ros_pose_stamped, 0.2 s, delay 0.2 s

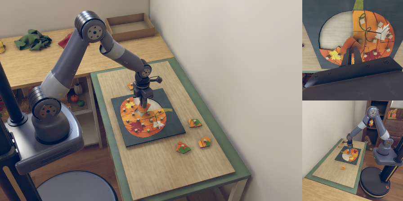R 507 -25 886, 0 -1 -100, 6 -100 1, 11. Base. Camera -31 -985 1915, 38 63 -67, 85 -52 0
pose: {position: {x: 0.5069, y: -0.0255, z: 0.8857}, orientation: {x: 1.000, y: 0.031, z: 0.000, w: 0.004}}
gripper: {position: 0.0109}
base: {forward: 0.0000, left: 0.0000, turn_left: 0.000}

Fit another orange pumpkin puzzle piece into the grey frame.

pose: {position: {x: 0.5297, y: 0.0571, z: 0.8742}, orientation: {x: 0.979, y: 0.202, z: -0.001, w: -0.002}}
gripper: {position: 0.0000}
base: {forward: 0.0000, left: 0.0001, turn_left: 0.000}
